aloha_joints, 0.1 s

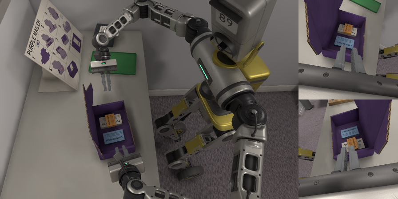R joints 83 57 -90 96 136 -53 -69, 469 -126 149, 4 83 -56, 100 -5 0, 7. L joints 77 61 -83 94 136 -59 -72, 469 163 150, 4 -83 -56, -100 -5 0, 14. Torso joints 367. Base. Camera 495 419 892, -21 -50 -84, -96 27 8
[1.350, 1.068, -1.451, 1.641, 2.373, -1.024, -1.256, 0.13, 1.441, 1.003, -1.569, 1.679, 2.373, -0.923, -1.200, 0.06, 0.367, 0.000, 0.000, 0.000]

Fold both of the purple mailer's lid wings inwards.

[1.391, 1.138, -1.495, 1.658, 2.358, -0.978, -1.202, 0.28, 1.457, 1.080, -1.578, 1.711, 2.326, -0.880, -1.126, 0.27, 0.366, 0.000, 0.000, 0.000]
